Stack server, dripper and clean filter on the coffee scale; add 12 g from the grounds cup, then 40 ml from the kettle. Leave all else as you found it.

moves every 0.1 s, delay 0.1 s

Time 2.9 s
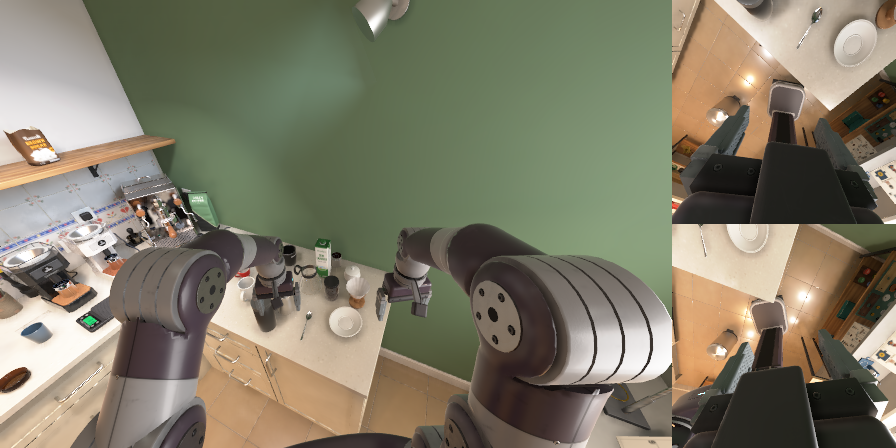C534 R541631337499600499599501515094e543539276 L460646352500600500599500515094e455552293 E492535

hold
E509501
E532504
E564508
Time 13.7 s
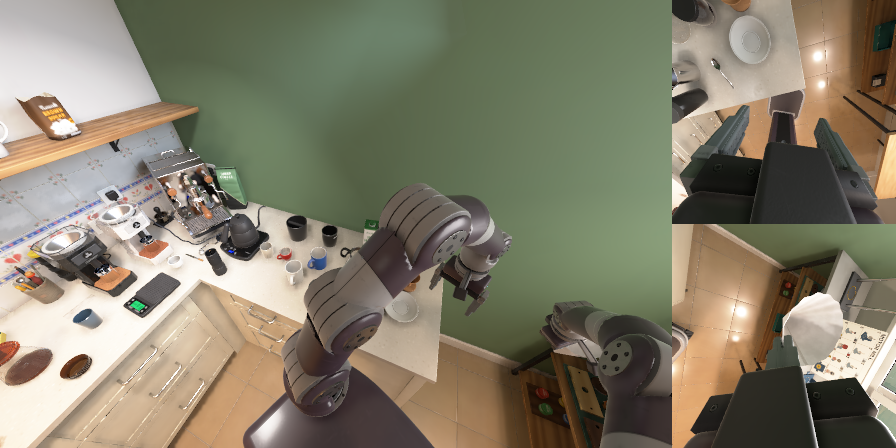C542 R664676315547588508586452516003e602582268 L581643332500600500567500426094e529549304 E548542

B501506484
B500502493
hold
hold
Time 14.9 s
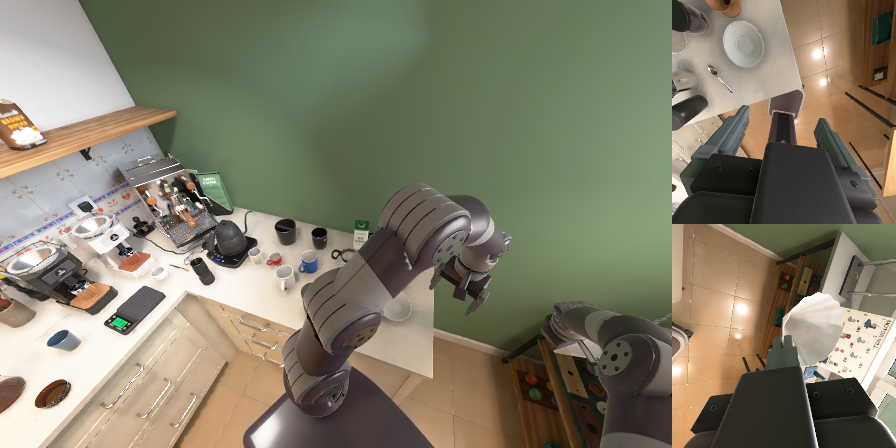C542 R664676315547588508586452516003e601582268 L581643333500600500568500426094e529549305 E548542

L491514529503487500500
L489518538504483500500
L486522547505479500500
L482525553506476501500
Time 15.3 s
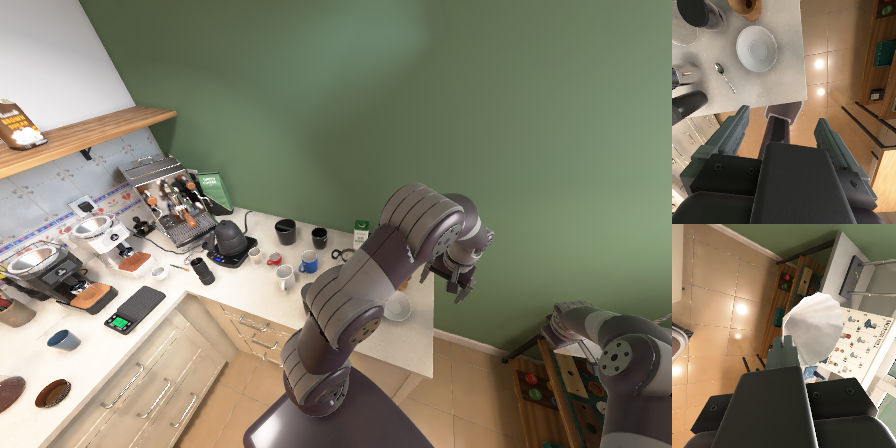C542 R664676315547588508586452516003e602582268 L577650347499600504583503444094e531554313 E548542

L477526554507475501500
L474526554507475500500
L471525552507475500500
L468525551507476500500
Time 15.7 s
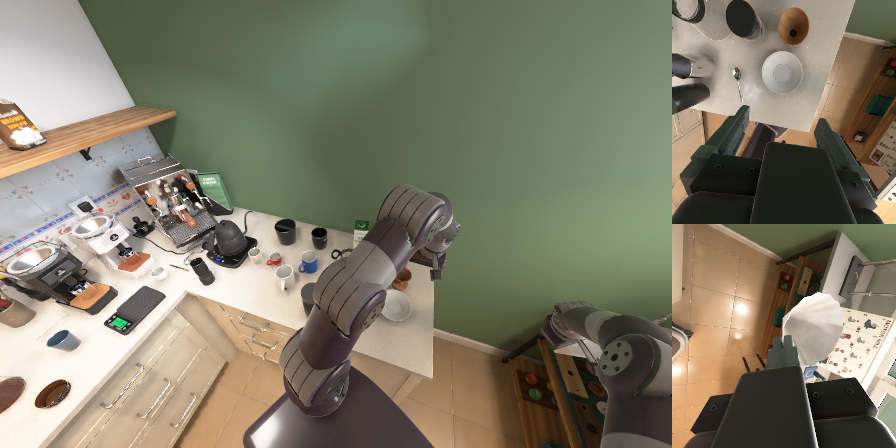C542 R664676315547588508586452516003e601582268 L567662371495599511597507479094e531564326 E548542

L465525549507476500500
L462525547507476500500
L460524545508477499500
L458524543507478499500
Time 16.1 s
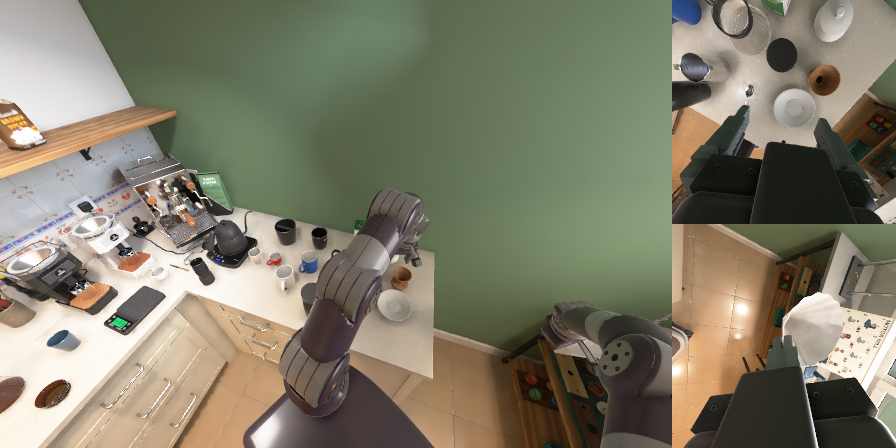C542 R664676315547588508586452516003e601582268 L549675395489598518598507521094e527574339 E548542

L456523540507479500500
L456521536507480500500
L460519531506482499500
L464517527505484499500
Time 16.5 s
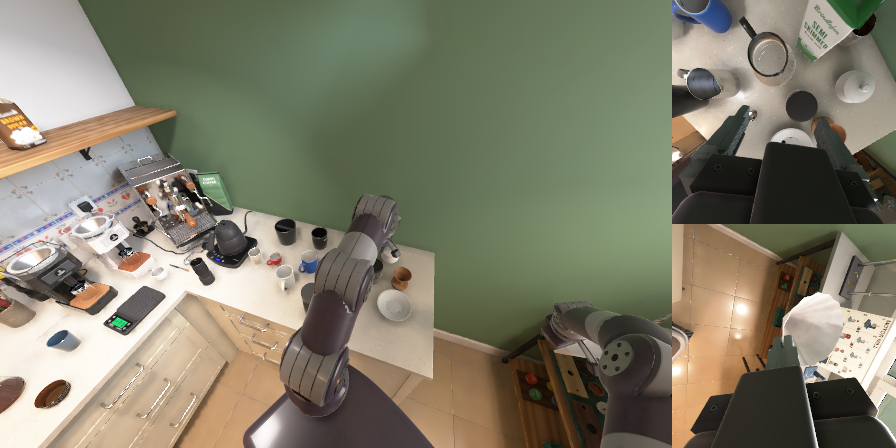C542 R664676315547588508586452516003e602582268 L533684410484596521588504547094e519585349 E548542

L468514522505487500500
L473513517504489500500
L482513512503493500500
L489513508502497501500
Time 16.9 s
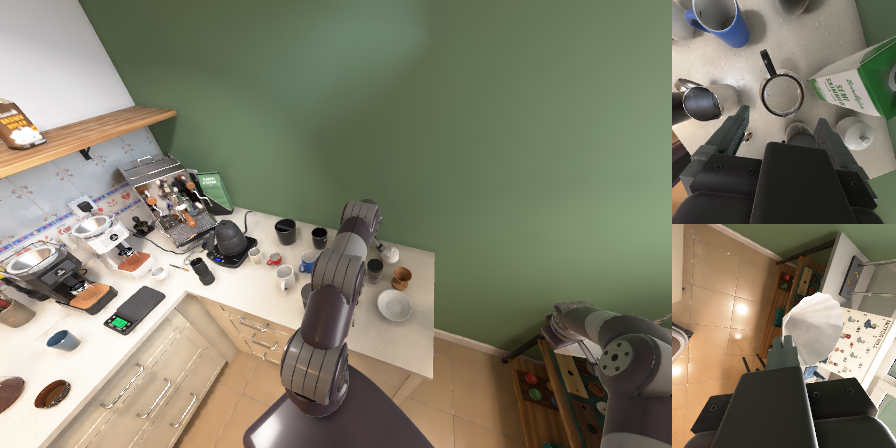C542 R664676315547588508586452516003e602582268 L520691420481596523578501563094e514593355 E548542

L494511504
L498508501501500500500
L499503499
L499500499
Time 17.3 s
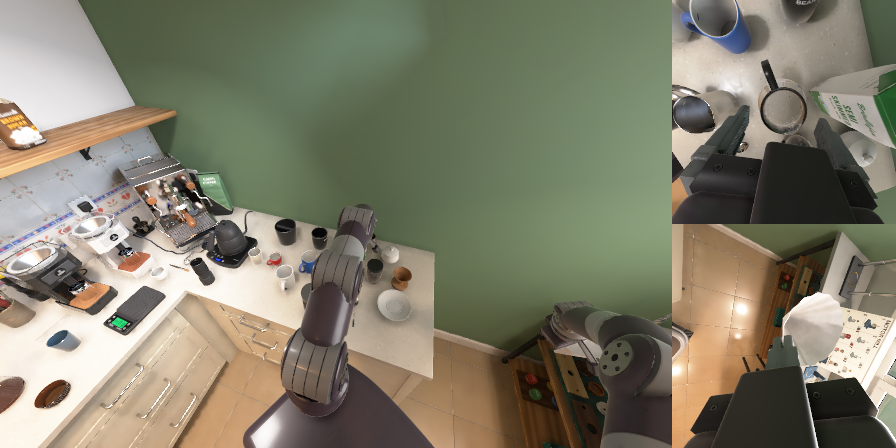C542 R664676315547588508586452516003e602582268 L518696422480595523577500564094e514597356 E548542

hold
hold
hold
hold
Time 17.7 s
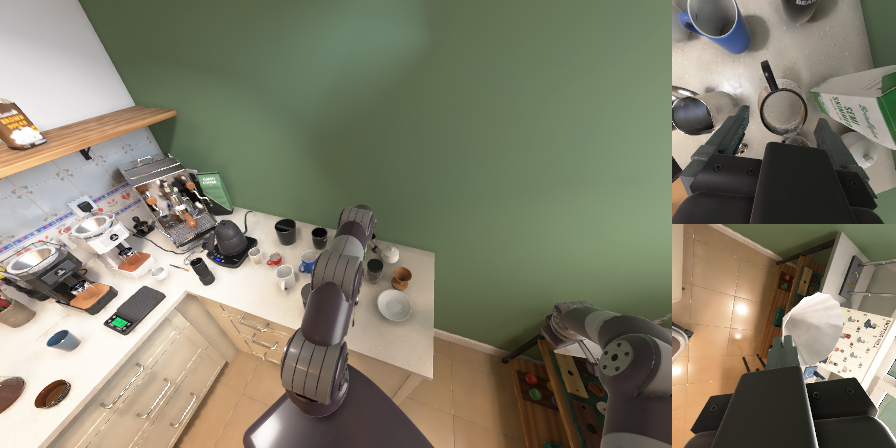C542 R664676315547588508586452516003e602582268 L518696422480595524577500564094e514597356 E548542

L500498497
L500497496
hold
L500498498
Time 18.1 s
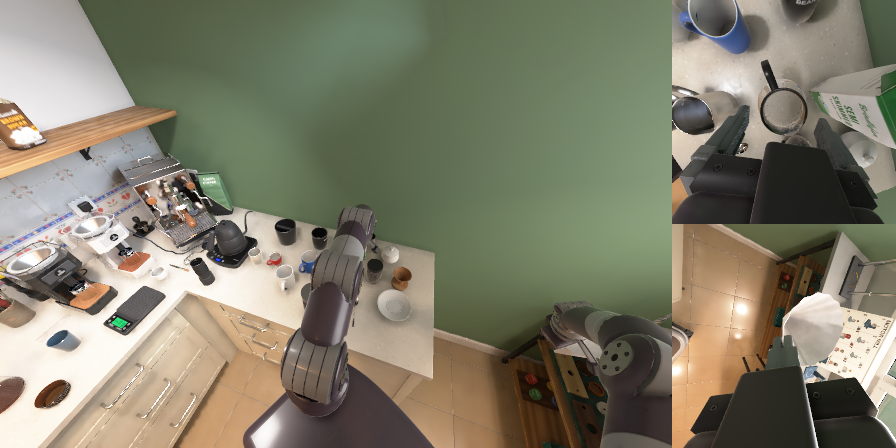C542 R664676315547588508586452516003e602582268 L518695422480595524577500564094e514597356 E548542

hold
hold
L499507500
L498515501
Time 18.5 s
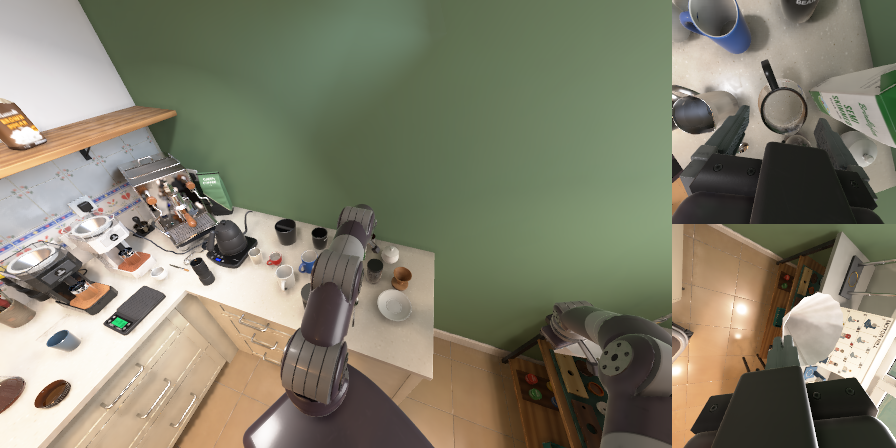C542 R664676315547588508586452516003e602582268 L518696422480595524577500564094e514598356 E548542

L497519503
L496520504
L496517503
L497513502
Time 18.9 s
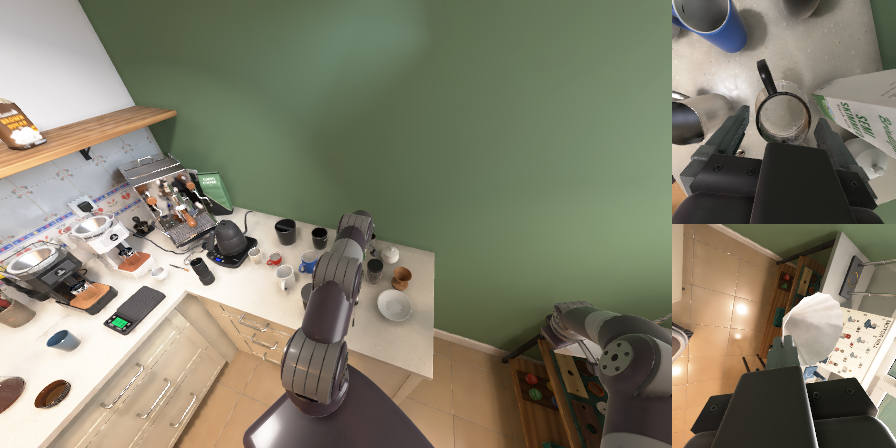C542 R664676315547588508586452516003e602582268 L516706424480595523577500564094e513607358 E548542

L498509501
L498507500
hold
hold
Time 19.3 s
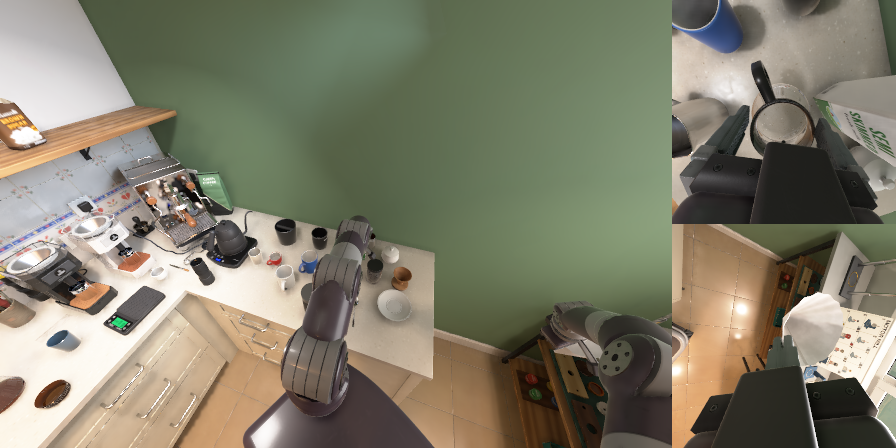C542 R664676315547588508586452516003e602582268 L515710425480595523577500564094e513611359 E548542

hold
hold
L500499498500499500460
L500499498500499500460
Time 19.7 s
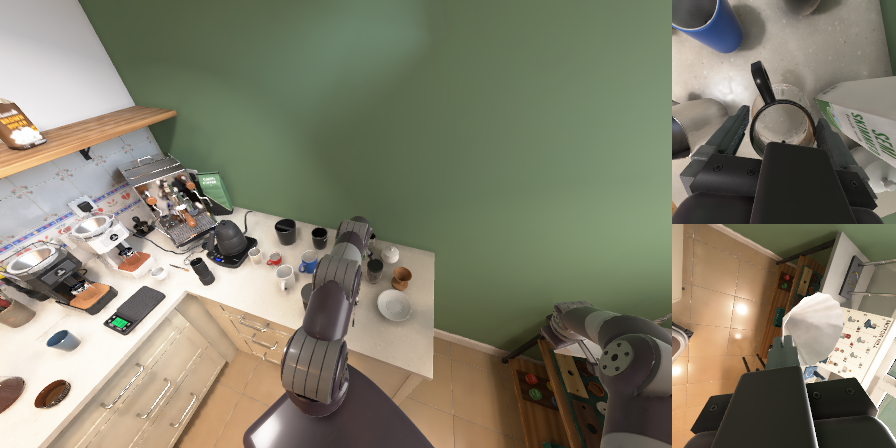C542 R664676315547588508586452516003e602582268 L515710425480595523576500564088e513611359 E548542

L500498499500500500460
L500498499500500500490
L500498498501500500490
L500498498501500500490
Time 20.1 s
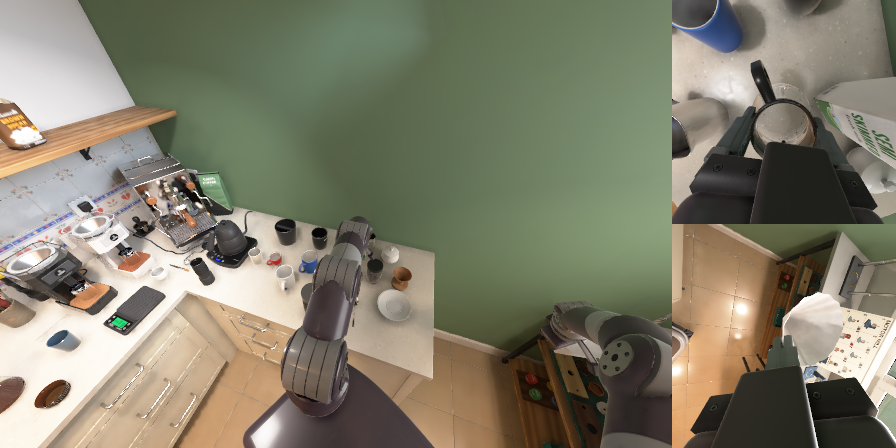C542 R664676315547588508586452516003e602582268 L516710425480595524576500565078e513611358 E548542

hold
hold
hold
hold
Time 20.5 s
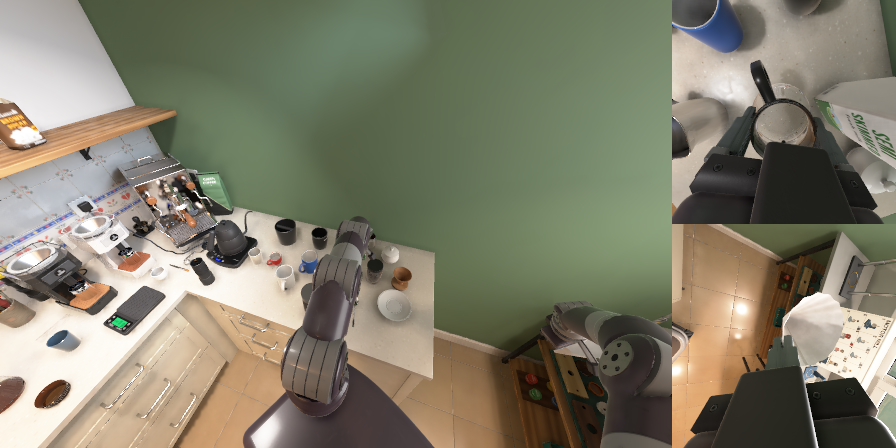C542 R664676315547588508586452516003e602582268 L516710425480595524576500565078e513611358 E548542

R500494498 L499489498
R499488498 L499478499
R499487497 L500466498
R499489497 L500456497500501500500
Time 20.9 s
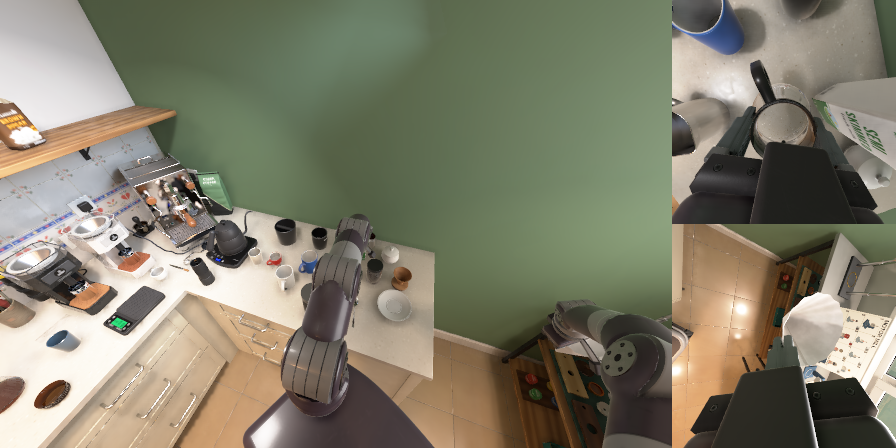C542 R664673315547588508586452516003e601579266 L515704425480595524576500564078e512603357 E548542

R500491498 L504447497500503500500
R500493498 L510443495500506500500
L522446491500513500500
L534452486499519500500
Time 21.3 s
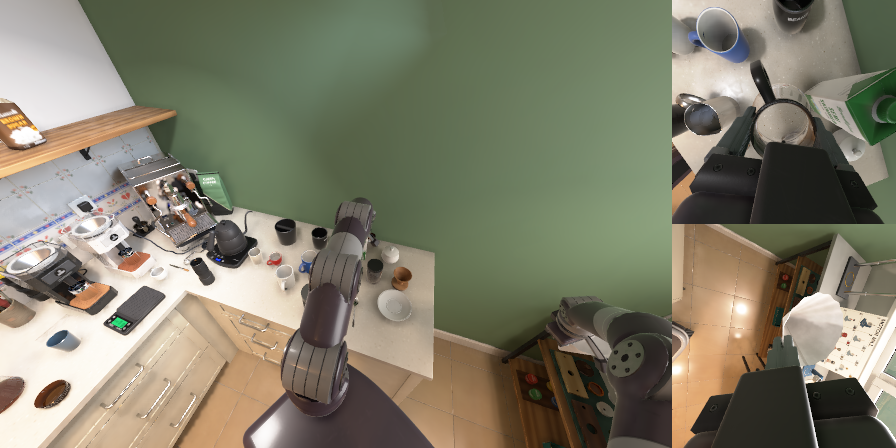C542 R664670315547588508586452516003e601578266 L521679423483595526583499555077e513585352 E548542

L542462482499523501500
L546471480500525500500
L548474476500526500500
L550475471500526500500
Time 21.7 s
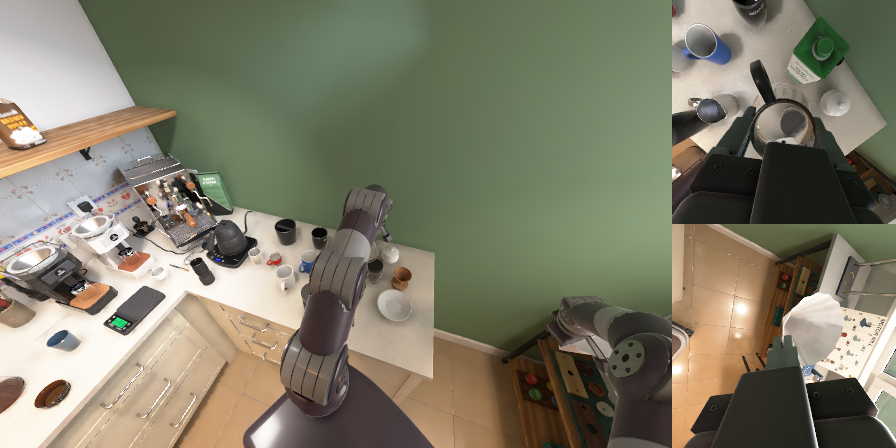C542 R664670315547588508586452516003e600578266 L540665415493595530598500521077e519573343 E548542

L551476467500524500500
L550477464500523499500
L549478461500523499500
L546479460499524500500
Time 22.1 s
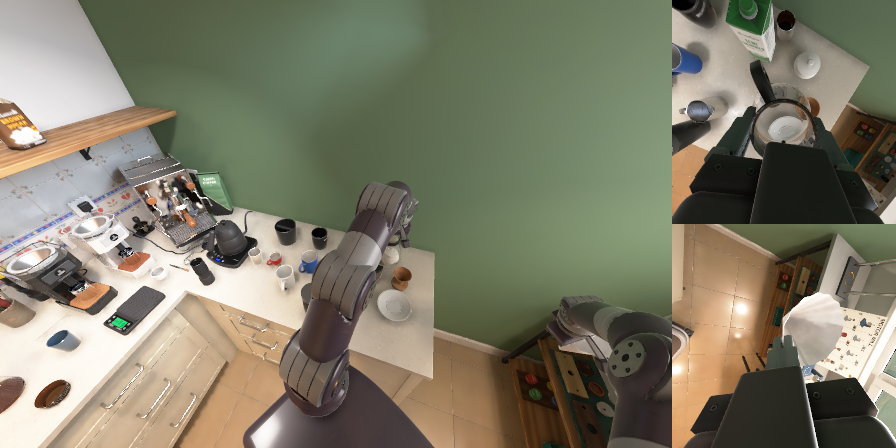C542 R664670315547588508586452516003e600578266 L559657402503595531599500490077e525565333 E548542

L541481460499524500500
L536483462500523500500
L529486465500522500500
L522489469500519500500
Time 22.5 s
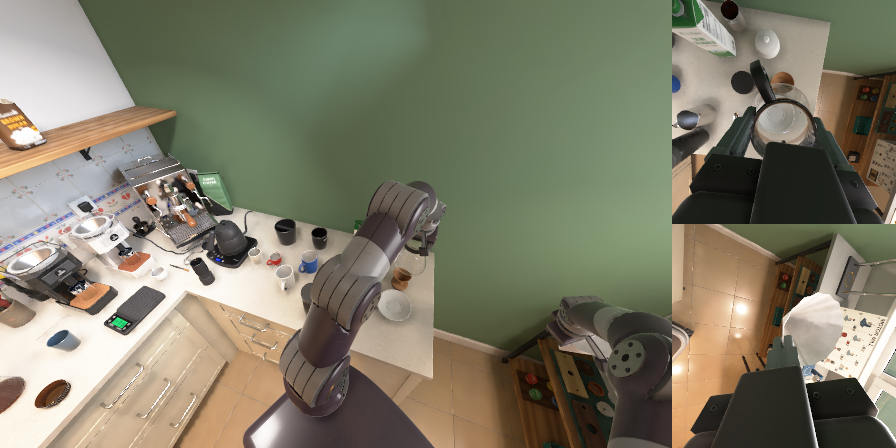C542 R664670315547588508586452516003e600578267 L576650386513595528590501456077e528559324 E548542

L518490473500516499500
L515492477499514499500
L511494482499511500500
L508495485500508500500
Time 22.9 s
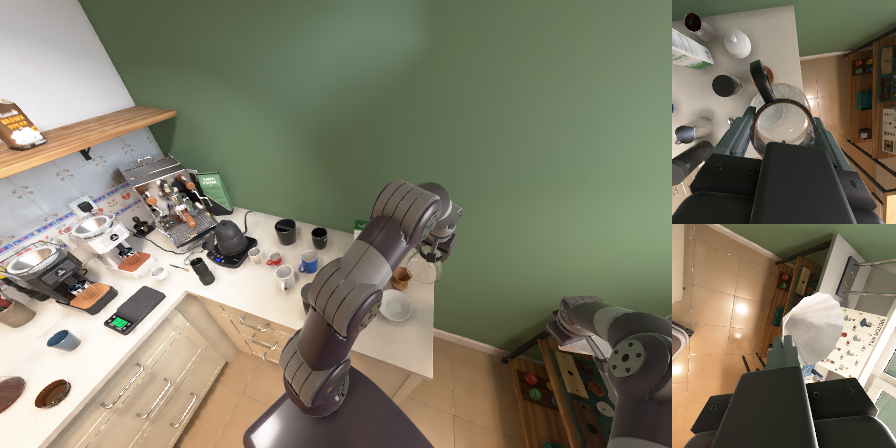C542 R664670315547588508586452516003e600578267 L585646375520595523576500435077e529557320 E548542

L506496489500506500500
L504496492500505500500
hold
L500498498
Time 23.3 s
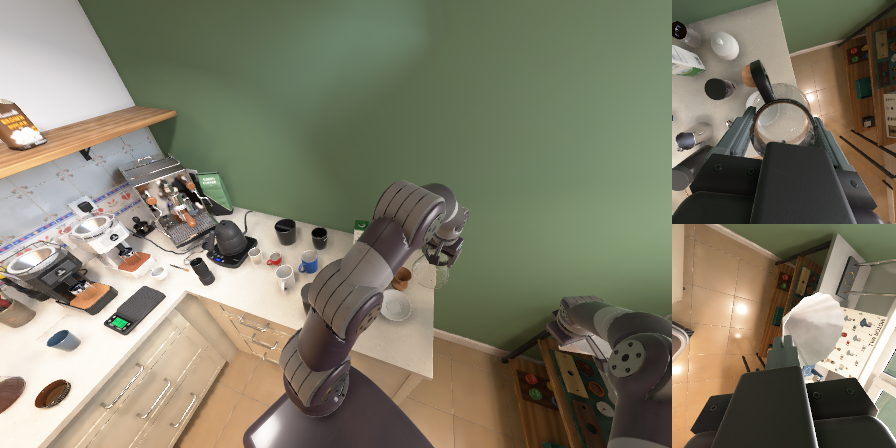C542 R664670315547588508586452516003e600578267 L587645372522595522571500430077e529556318 E548542

hold
hold
hold
hold
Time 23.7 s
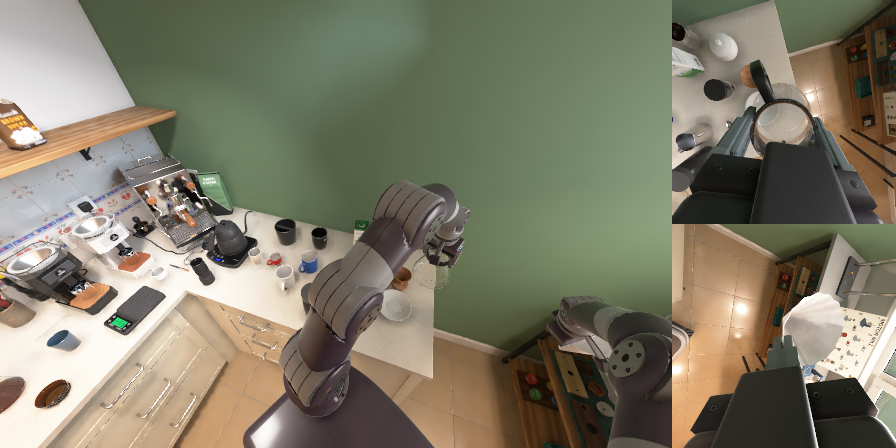C542 R664670315547588508586452516003e600578267 L587645372522595522571500430077e529556318 E548542

L498498499
hold
L498499499
hold
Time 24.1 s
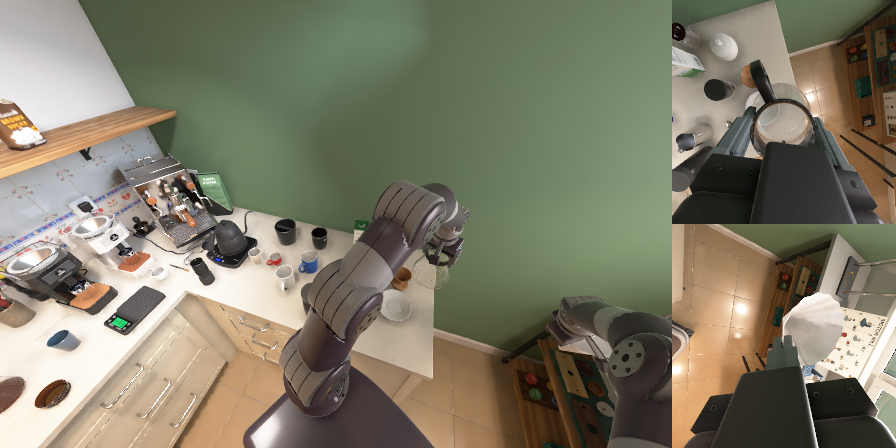C542 R664670315547588508586452516003e600578267 L587645372522595522571500430077e529556318 E548542

hold
hold
B496502505
B485506519
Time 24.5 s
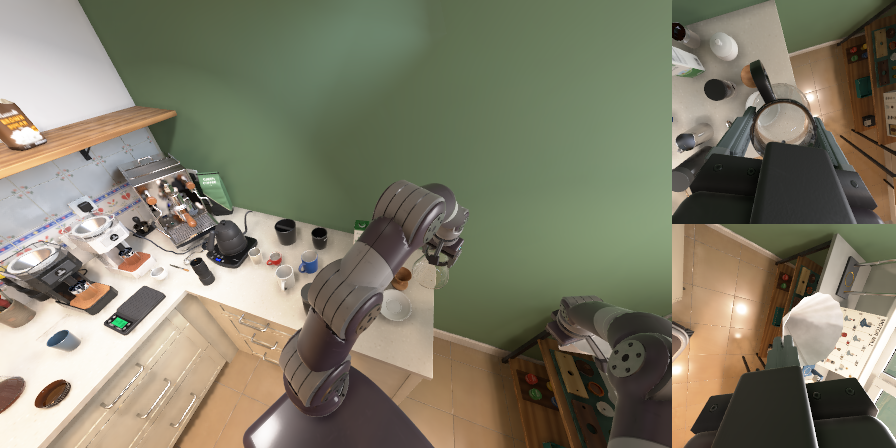C542 R664670315547588508586452516003e599578266 L586646372521595522571500430077e528556318 E548542

B472510535
B466513543
B470512538
B482507523
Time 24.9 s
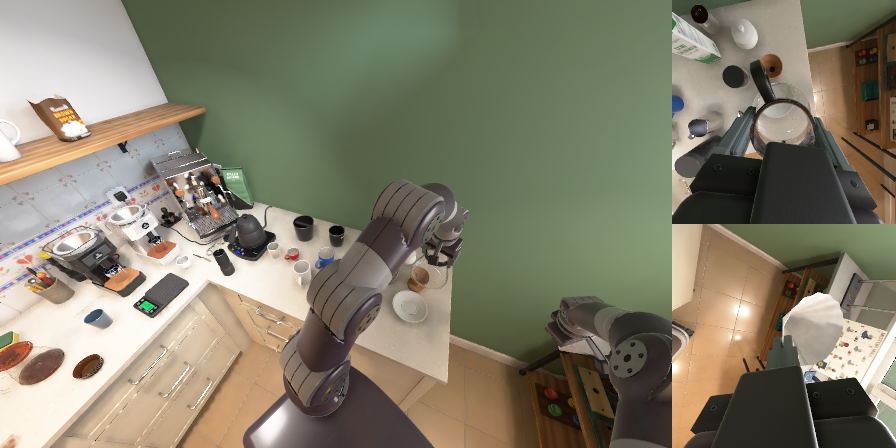C542 R663670314547588508586452516003e598577267 L585645371522595522571500430077e526555317 E548542

B493504509
B498507507
B498514513
B495521520
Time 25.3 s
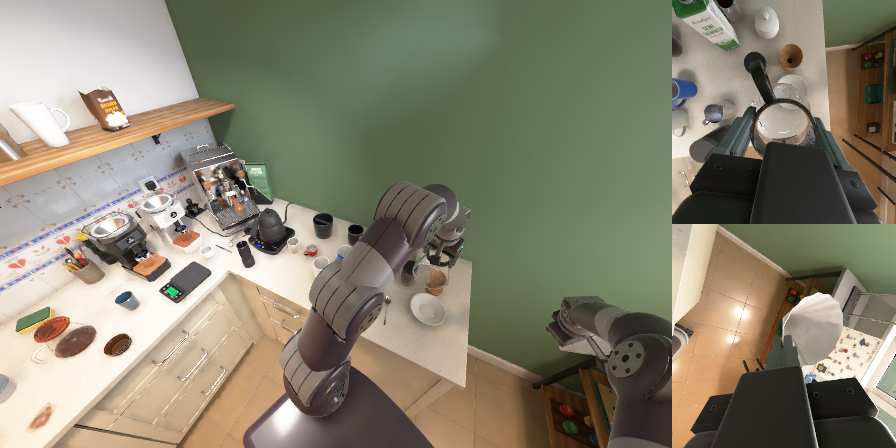C541 R663672315546588509587453516003e597579268 L586646372521595522571501430077e526557320 E548542

B492528526
B489536533
B488542539
B486546544
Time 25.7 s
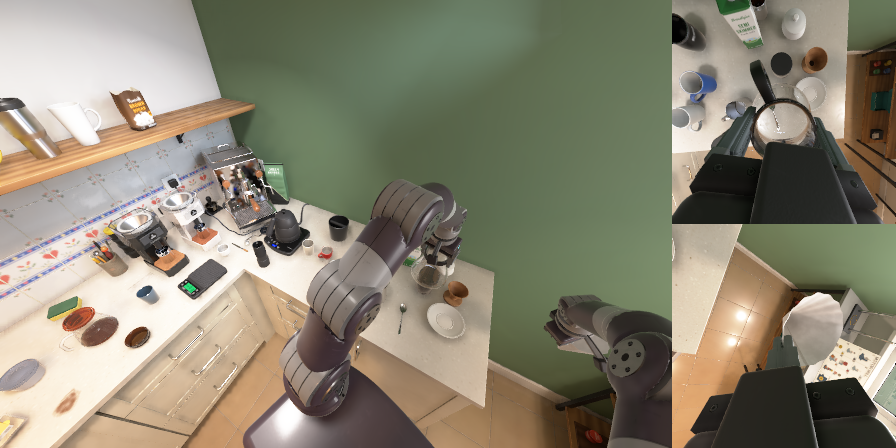C542 R664669315547588509586452516003e601577267 L586645372522595522571500430077e530556318 E548542

B484550549
B483555553
B482560557
B480562560
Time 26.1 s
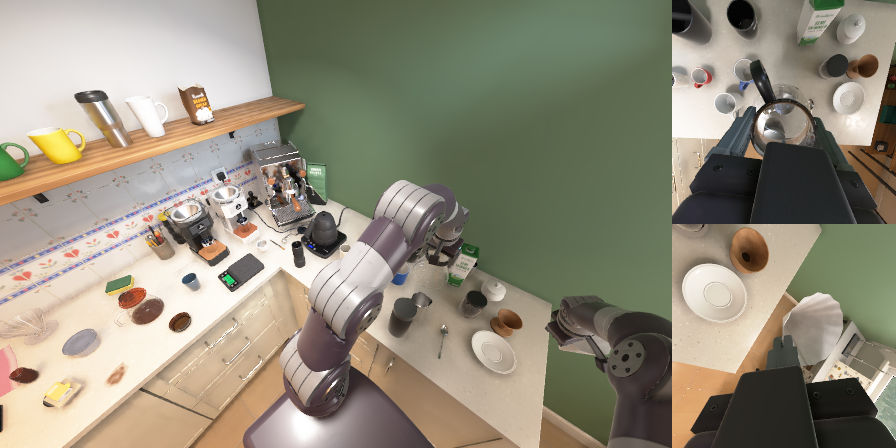C542 R663671315547588508587453516003e598578267 L586646372521595522571500430077e527556318 E548542

B479565562
B478567564
B478567564
R500499498 B479566564
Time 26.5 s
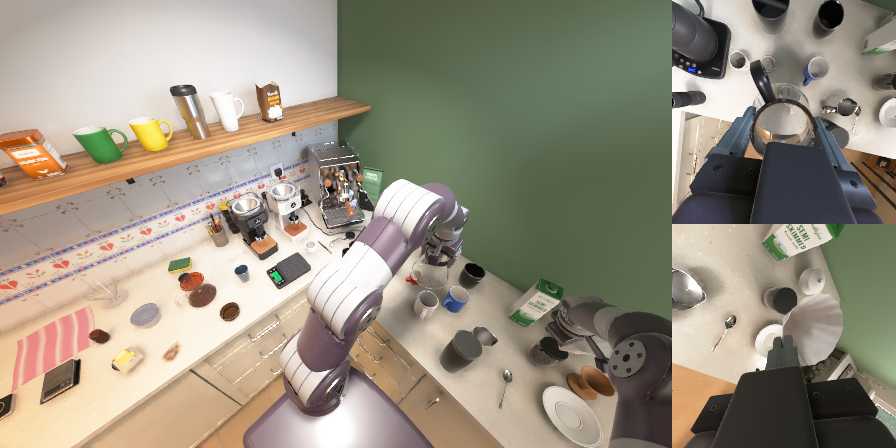C542 R664670314547588508586452516003e600578266 L586646371522595522571500430077e529556317 E548542

B479566564
B479565562
B480563560
B481559557
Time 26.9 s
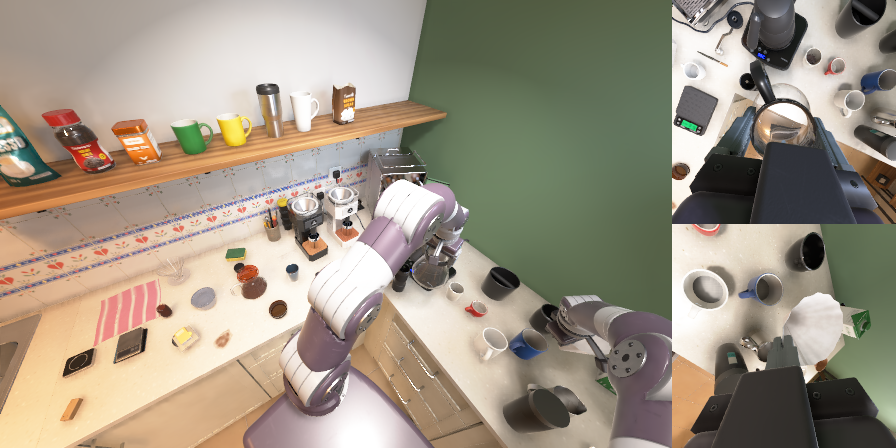C542 R664670314547588508586452516003e600578266 L586646371522595522571500430077e529556317 E548542

B482556554
B484552550
B486547545
B487542540
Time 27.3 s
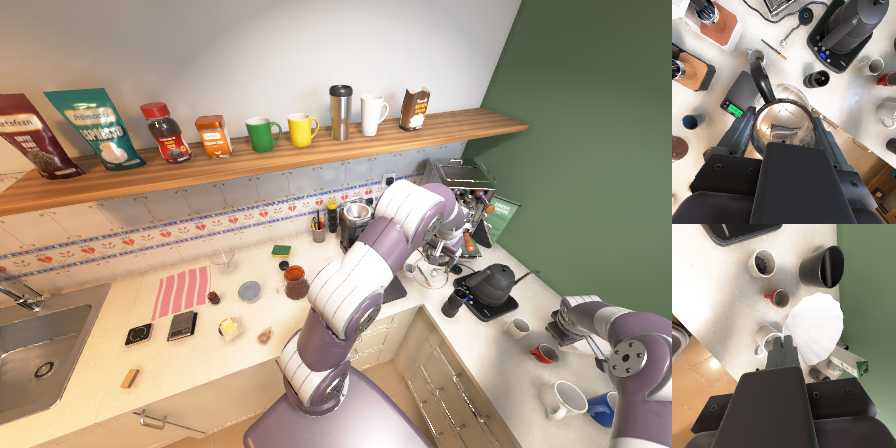C542 R665670314547588508586452516003e599578268 L587646371522595522571500430077e527556319 E548542

B489536534
B492529528
B494523522
B495516515
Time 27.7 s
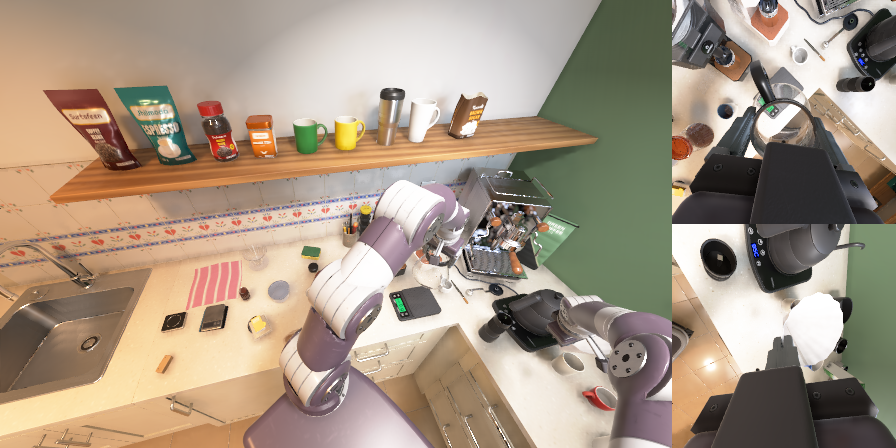C542 R665670314547588508586452516003e601578267 L587646371522595522571500430077e529556318 E548542

B497508508
hold
hold
hold
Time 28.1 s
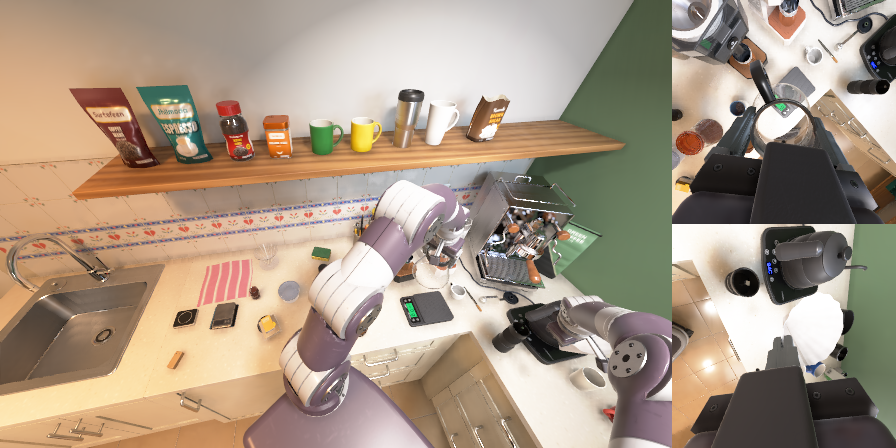C542 R665670314547588508586452516003e601578266 L587646371522595522571500430077e530556318 E548542

hold
L497498500
hold
hold
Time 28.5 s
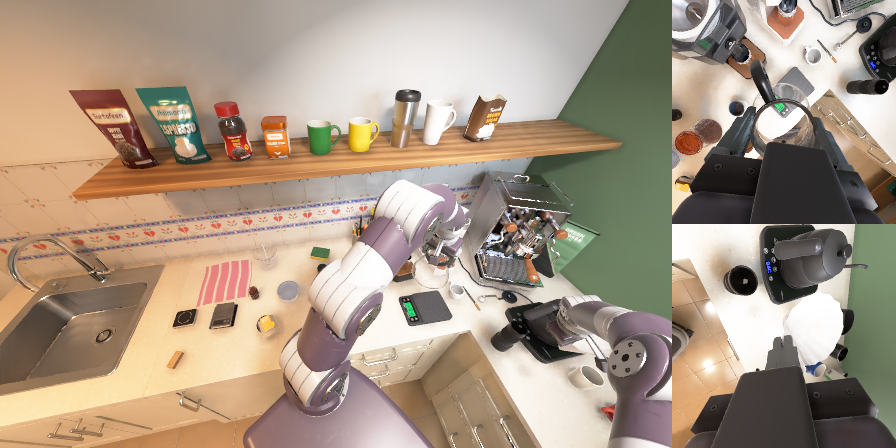C542 R664670315547588508586452516003e600578266 L587646372522595522571500430077e529556318 E548542

hold
hold
L504505499
L508513499500501500500
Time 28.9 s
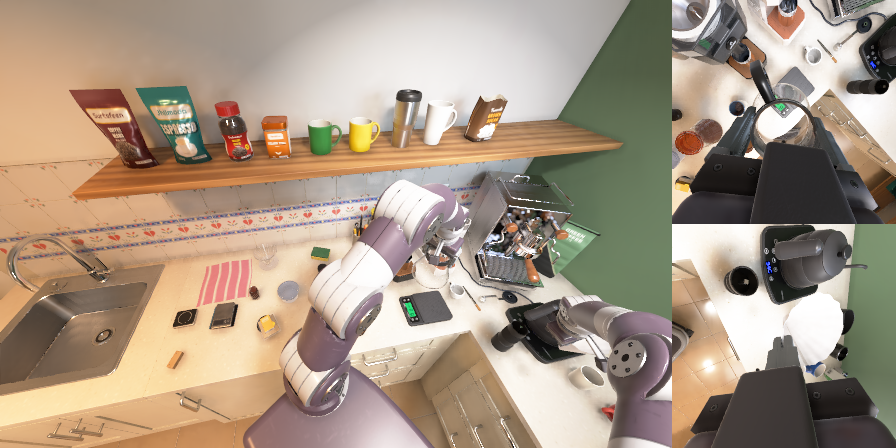C542 R664670315547588508586452516003e600578267 L587647372522595522571500430077e530557319 E548542

L513522499500502500500
L518528500500503500500
L522535500501503499500
L525539499501503499500
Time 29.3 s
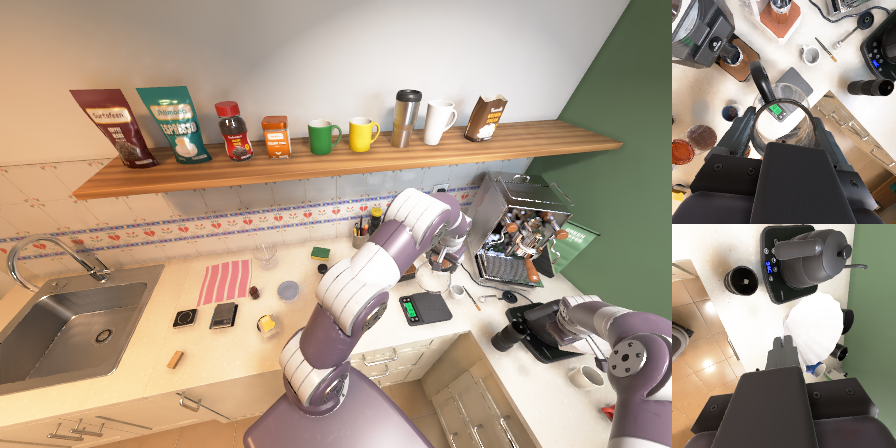C542 R664670315547588508586452516003e600578267 L594657372522595521569500427077e538566323 E548542

L524541499500503500500
L521539499500503500500
L515537499501502499500
L508533499
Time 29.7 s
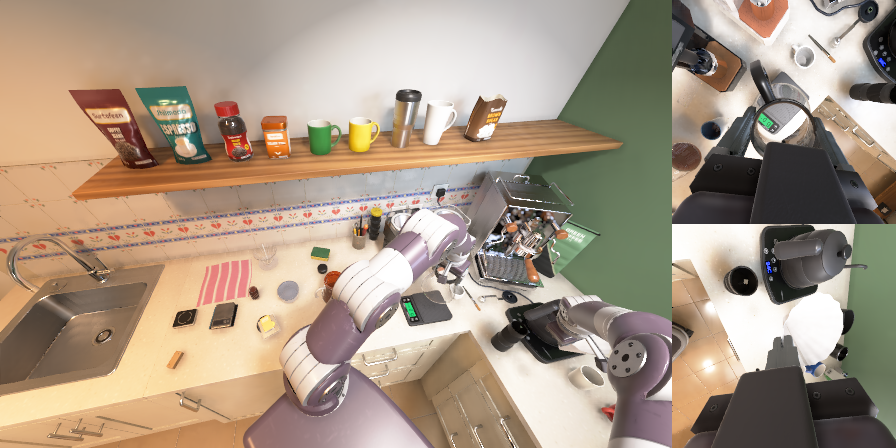C542 R664670315547588508586452516003e600578266 L604676373522595520566500425077e547582326 E548542

L503529498
L501525499
L500520499
L499515499
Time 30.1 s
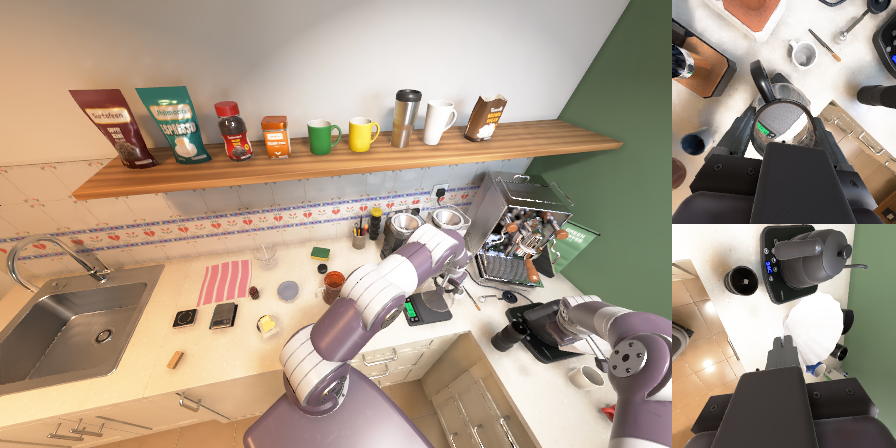C542 R664670315547588508586452516003e600578267 L606689373523595520565500424077e550591328 E548542

L499510499
L499506499
hold
L498499498
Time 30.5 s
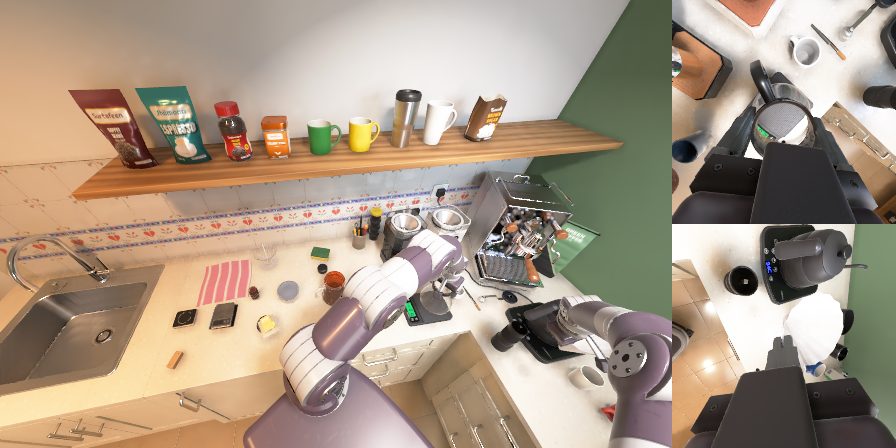C542 R664670315547588508586452516003e600578266 L606694373523595520565500424077e551594328 E548542

hold
hold
L500504501500501500500
L501509504
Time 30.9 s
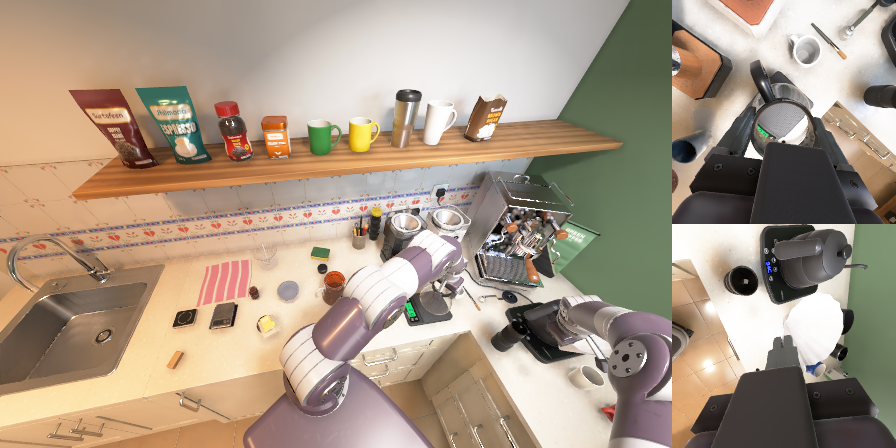C542 R664670315547588508586452516003e600578267 L606695373523595520565500424077e551595329 E548542

L501511504
L501511502
L500510500
L499506499
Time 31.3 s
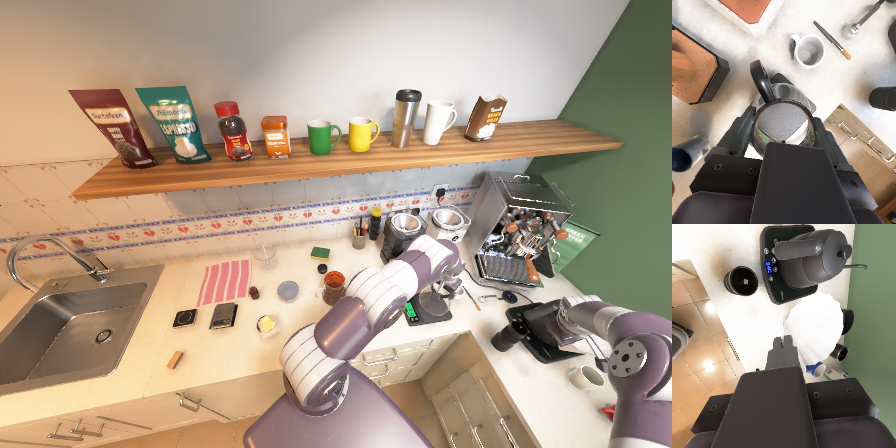C542 R664670315547588508586452516003e600578266 L607701374523595520565500424077e552600330 E548542

L498504499
L498502499
L499501499
hold
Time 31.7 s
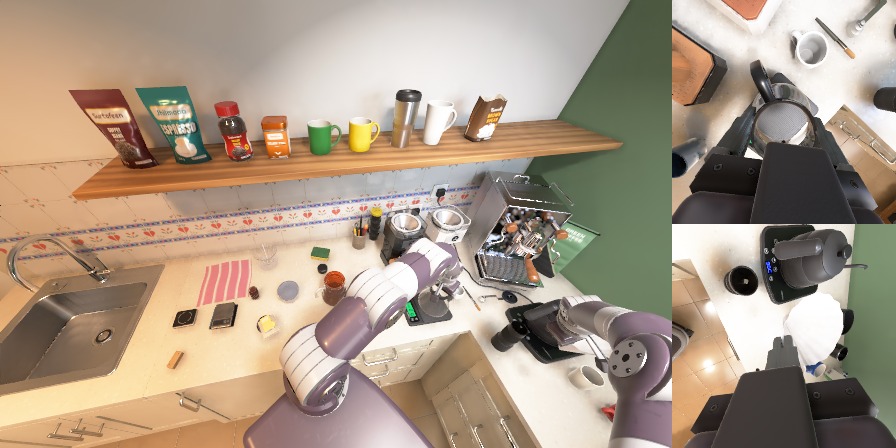C542 R664670315547588508586452516003e600578267 L607703375523595520565500424077e552602330 E548542

hold
L499499498500500500517
hold
hold
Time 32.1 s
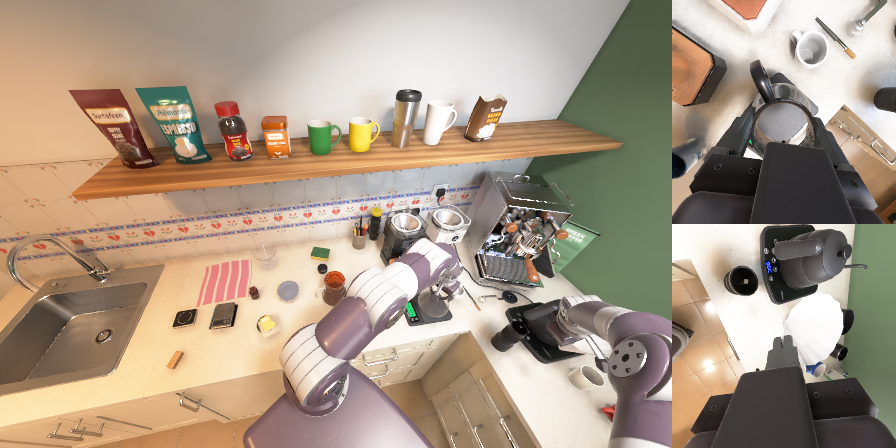C542 R664670315547588508586452516003e600578267 L607703374524595520565500424094e552602330 E548542

hold
hold
hold
L498498499
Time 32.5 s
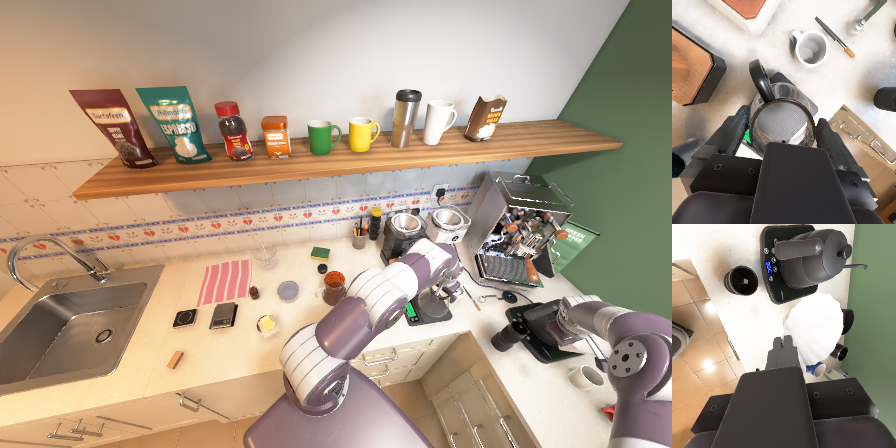C542 R664670315547588508586452516003e600578267 L607703374523595520565500424094e552602330 E548542

L496490497
L494480495
L492468493
L489460492
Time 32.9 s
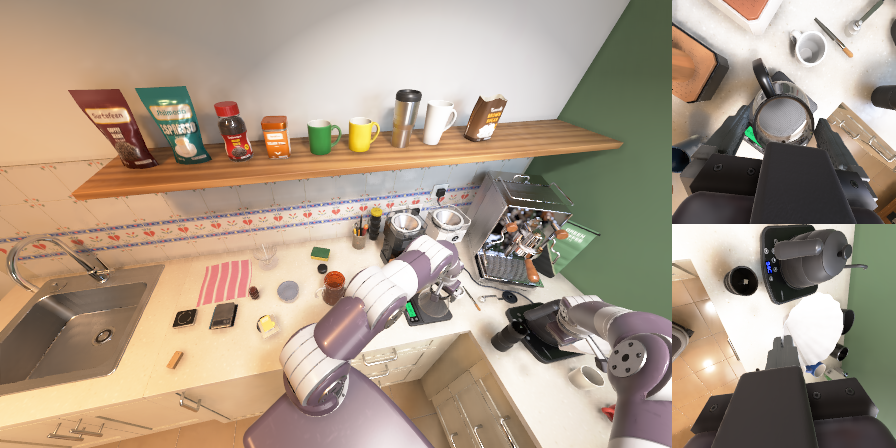C542 R664670315547588508586452516003e600578266 L605697373524595520565500424094e550593329 E548542

L481456497500500501500
L471456505501499502500
L459464515503499504500
L449474523504499506500
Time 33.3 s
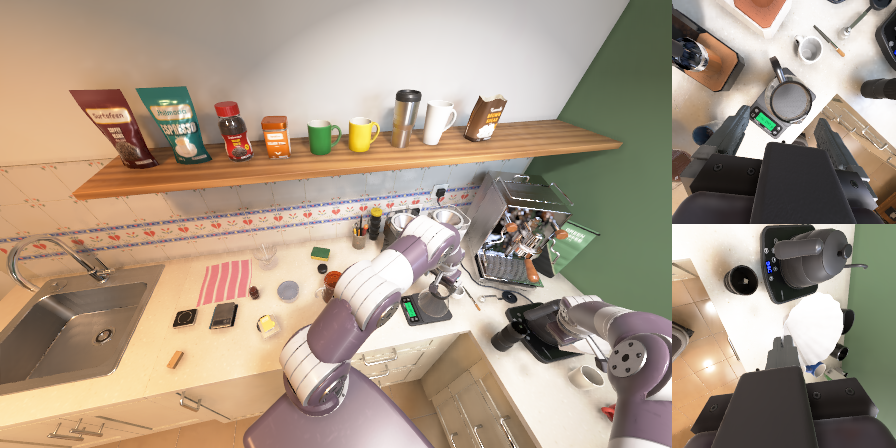C542 R664670315547588508586452516003e600578267 L596679374522595522565502424094e541576327 E548542

L444479526504499506500
L442480526504498506500
L442481525505498507500
L440483524504498507500
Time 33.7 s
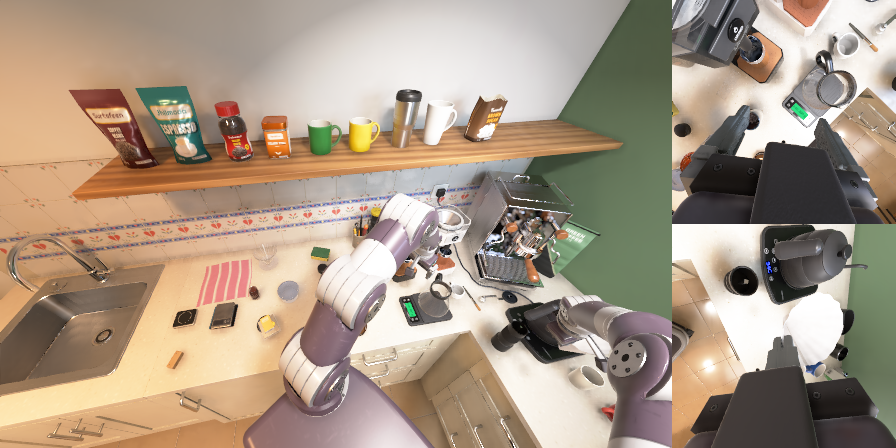C542 R664670315547588508586452516003e600578267 L568669386513595530566514426094e529566329 E548542

L440487522504499507500
L438489521503499507500
L437492519503498506500
L437495518503498506500
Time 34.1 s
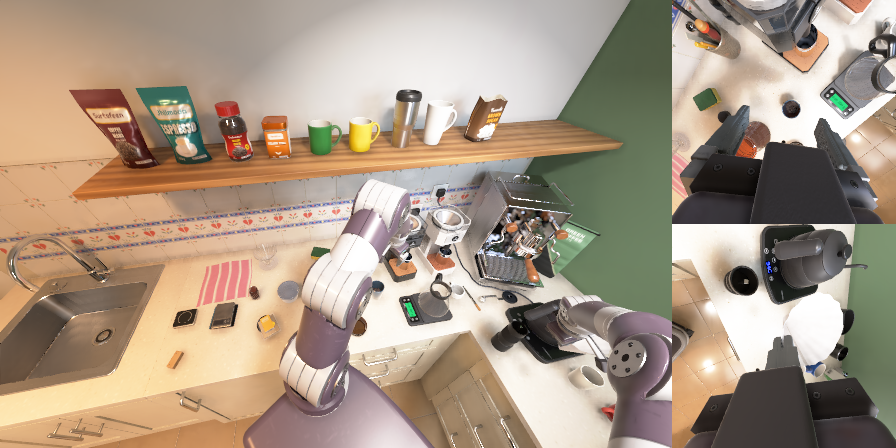C542 R664670315547588508586452516003e600578267 L545665395505594533566522428094e516561332 E548542

L437496517502499507500
L436497517502499507500
L436499516502498506500
L437502515501498506500
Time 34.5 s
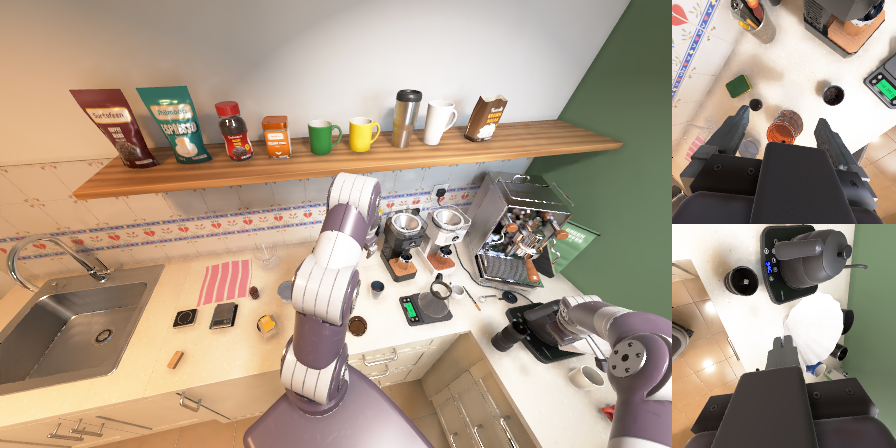C542 R664670315547588508586452516003e601578267 L514664403496593537564531430094e505560335 E548542

L437507514501499507500
L438512513501499506500
L439517512501498506500
L440520511501498506500
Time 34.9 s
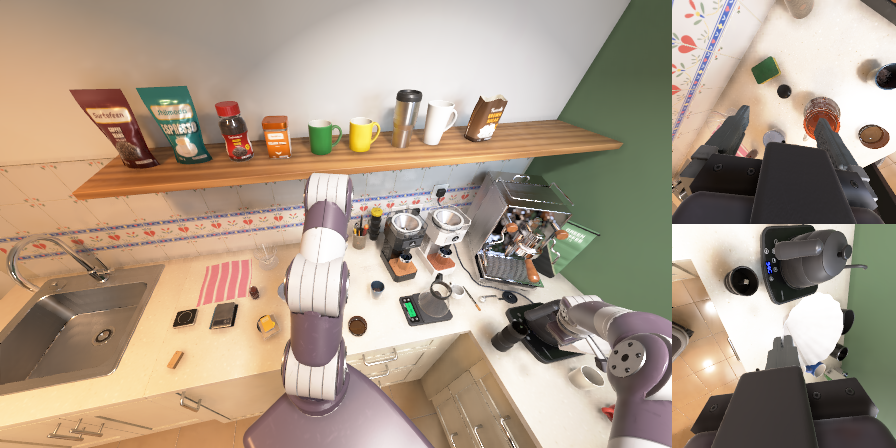C542 R665670315547588508586452516003e601578267 L487670409487592537563536431094e493565341 E548542

L442523510501499505500
L442525509500499505500
L442526509500499505500
L443526509500499506500
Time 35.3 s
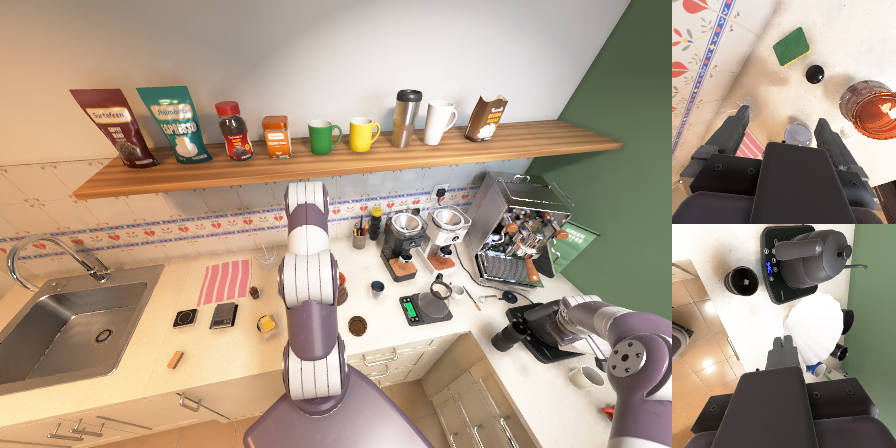C542 R665670315547588508586452516003e601578267 L462682414481591536561540431094e481576348 E548542

L445525509500499505500
L448524509501499505500
L452521508501499505500
L457519506500499504500
